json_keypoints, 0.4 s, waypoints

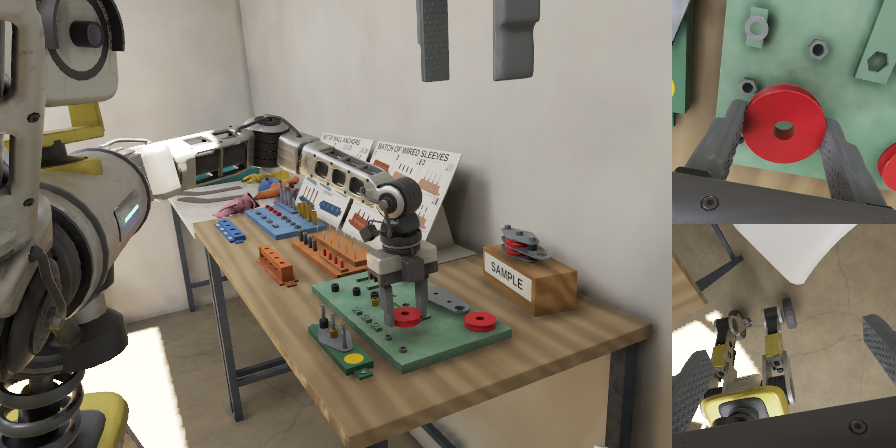R 398 -242 1310, 0 0 -100, 0 -100 0, 110. L 480 213 902, 1 1 -100, 97 22 1, 54. Base. Camera 244 -584 1308, 15 95 -27, 98 -18 -9
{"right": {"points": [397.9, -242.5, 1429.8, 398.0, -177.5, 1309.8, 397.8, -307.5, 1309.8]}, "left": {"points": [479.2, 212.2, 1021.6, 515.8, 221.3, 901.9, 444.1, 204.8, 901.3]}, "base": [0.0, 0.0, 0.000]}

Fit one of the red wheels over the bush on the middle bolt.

{"right": {"points": [397.8, -242.6, 1429.8, 398.0, -177.6, 1309.8, 397.8, -307.6, 1309.8]}, "left": {"points": [357.9, 257.5, 1041.1, 389.0, 265.5, 921.2, 327.1, 251.3, 921.1]}}
